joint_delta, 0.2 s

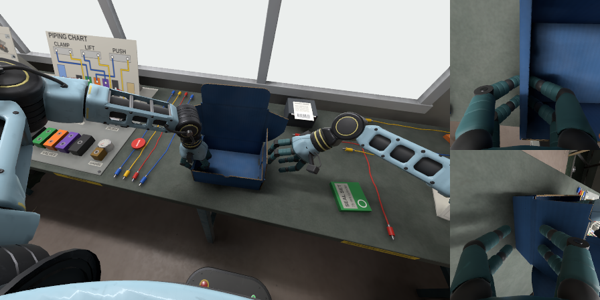R joints 71 47 -84 93 110 -59 -58, 491 -84 95, -3 63 -78, -3 77 63, 44, tips 18 -30 131, 19 30 131, -19 29 131, -19 -30 131. L joints 103 40 -127 106 -92 60 -23, 461 181 40, 7 2 -100, 5 -100 -2, 4, tips 18 10 128, 19 -11 129, -19 -11 129, -19 9 127. Torso joints 666. Base. Head 11 52. Camera 127 14 579, 61 12 -78, 20 -98 0

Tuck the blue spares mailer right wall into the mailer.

R496446491490469527543501i500501500m500500500r500501500 L497499500497500497499496t500495498i500514494m500512495r500490495
